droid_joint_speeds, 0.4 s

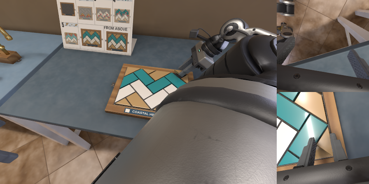R joints 105 141 -105 123 -80 71 -51, 199 -474 54, 43 25 -87, 51 -86 0, 30. L joints 96 36 -94 110 94 -88 -18, 401 110 99, 0 0 -100, 100 -3 0, 110. Torso joints 360. Base. Head -49 53. Camera 89 -56 405, 40 -45 -80, -75 -66 0

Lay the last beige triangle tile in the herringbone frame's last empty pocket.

[0.00, 0.00, -0.02, 0.00, -0.01, -0.02, -0.02, 1.00, 0.00, 0.00, 0.00, 0.00, 0.00, 0.00, 0.00, 0.00, 0.000, 0.000, 0.000, 0.000, 0.00, 0.00]
